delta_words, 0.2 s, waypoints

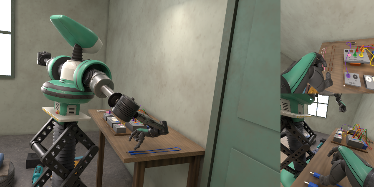R 3 502 1251, -53 85 -3, -41 -22 89, 47, tips 15 5 123, 15 89 123, 7 44 74, -10 40 66, -21 39 60. L -283 272 1864, 25 95 -18, -58 0 -81, 10, tips 17 -29 106, 18 -65 108, 7 -43 74, -10 -40 66, -21 -39 60. Base. Camera 545, 2 16 99, 100 -9 0

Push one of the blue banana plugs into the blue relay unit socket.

R right 1 down 9 away 1 close 1t500500500i500499500m500500500r500500499l500500500 L right 0 tipaway 0t500501500i500500500m500500500r500500500l500500500 B500500500
